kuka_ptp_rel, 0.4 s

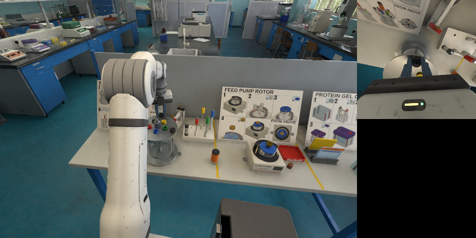R joints 82 31 82 0 67 165, 142 -588 975, 0 0 -100, -92 -38 0, 23. Torso joints 412. Base. Head -80 37. Camera -62 65 1458, 14 -79 -60, -98 -17 0

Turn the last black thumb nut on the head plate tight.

PTP_REL {A1 0.08, A2 -0.03, A3 0.02, A4 -0.01, A5 -0.01, A6 -0.15}
GRIP(38.1)
